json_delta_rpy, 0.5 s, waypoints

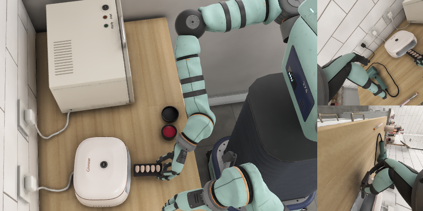R 522 121 894, 73 -10 -67, 14 99 0, 22, tips 13 16 104, 13 63 105, 5 38 53. L 485 297 1142, 0 0 -100, -100 0 0, 81, tips 13 10 103, 18 -89 104, 3 -90 105. Camera 584 491 2082, -7 -44 -89, -99 15 0

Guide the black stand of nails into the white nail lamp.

{"right": {"position": {"x": 51.9, "y": -7.4, "z": -4.0}, "rotation": {"roll": 0.3, "pitch": -0.3, "yaw": 0.0}, "grip": 0.09, "thumb": {"thumb_x": 0.9, "thumb_y": 14.3, "thumb_z": -3.0}, "index": {"index_x": 1.5, "index_y": -14.4, "index_z": -3.1}, "middle": {"middle_x": 0.0, "middle_y": 0.0, "middle_z": -0.1}}, "left": {"position": {"x": -0.1, "y": -0.1, "z": 0.0}, "rotation": {"roll": 0.1, "pitch": -0.1, "yaw": 0.0}}}
